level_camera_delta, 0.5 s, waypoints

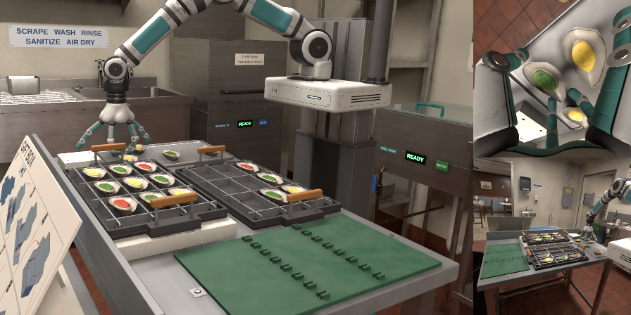R -362 358 1371, 0 100 0, 52 0 -85, 79, tips 0 -69 147, 111 -36 129, 23 32 147, -20 28 147, -111 -36 130. Base. Camera 377, 1 26 96, 100 -3 0

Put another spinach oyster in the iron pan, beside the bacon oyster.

R500500500500500500472t500513499i500500500m493491499r507491499l499500499 B500500500
